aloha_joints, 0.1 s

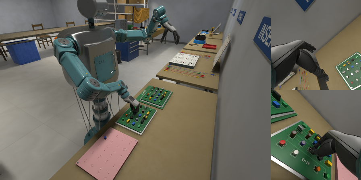R joints 69 23 -114 109 15 -78 111, 402 -63 30, 5 1 -100, 100 -1 5, 0, tips 14 41 124, 17 53 126, 6 44 71. L joints 78 60 -33 109 70 -105 34, 469 350 449, 0 0 -100, -100 0 0, 96, tips 15 12 123, 21 -106 124, 4 -106 125. Torso joints 387. Base. Camera 754 -714 682, -40 75 -53, 88 48 1
[1.362, 1.044, -0.569, 1.903, 1.214, -1.829, 0.591, 1.00, 0.015, 0.012, 0.123, 0.021, -0.106, 0.124, 0.004, -0.106, 0.125, 1.206, 0.394, -1.996, 1.896, 0.255, -1.369, 1.936, 0.00, 0.014, 0.041, 0.124, 0.017, 0.053, 0.126, 0.006, 0.044, 0.071, 0.387, 0.000, 0.000, 0.000]

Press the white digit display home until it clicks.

[1.367, 1.044, -0.567, 1.905, 1.216, -1.834, 0.593, 1.00, 0.015, 0.012, 0.123, 0.021, -0.106, 0.124, 0.004, -0.106, 0.125, 1.237, 0.405, -2.007, 1.922, 0.284, -1.375, 1.938, 0.00, 0.016, 0.045, 0.123, 0.018, 0.046, 0.124, 0.006, 0.043, 0.071, 0.386, 0.000, 0.000, 0.000]
